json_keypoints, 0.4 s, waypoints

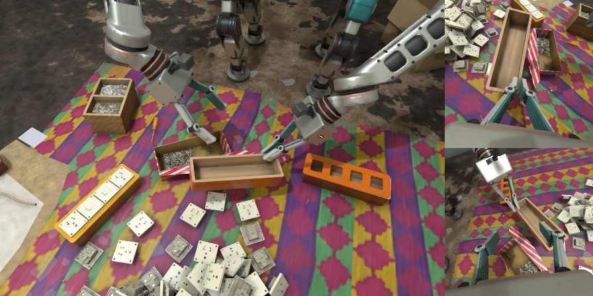R 600 -86 247, -5 67 -74, 100 9 1, 100. L 579 59 145, 29 -55 -78, -88 -47 0, 6. Camera 1033 85 772, -55 -20 -81, -33 95 -1
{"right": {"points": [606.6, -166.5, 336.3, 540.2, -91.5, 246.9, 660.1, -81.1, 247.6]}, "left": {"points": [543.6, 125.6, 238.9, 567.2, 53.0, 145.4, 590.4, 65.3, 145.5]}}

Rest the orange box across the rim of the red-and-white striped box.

{"right": {"points": [606.8, -166.4, 336.3, 540.3, -91.5, 247.0, 660.2, -81.0, 247.7]}, "left": {"points": [550.4, 104.9, 286.0, 555.2, 37.0, 186.7, 574.8, 41.2, 186.8]}}
